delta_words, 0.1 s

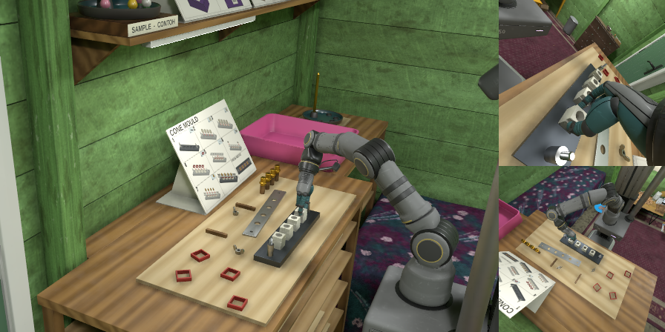R 209 787 1525, 0 100 1, -43 1 -90, 20, tips 13 16 105, 12 60 105, 6 38 53. Base. Camera 854, 2 39 92, 100 -5 0

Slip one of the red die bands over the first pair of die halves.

R up 13 open 5t500497500i500504500m500499506 B500500500
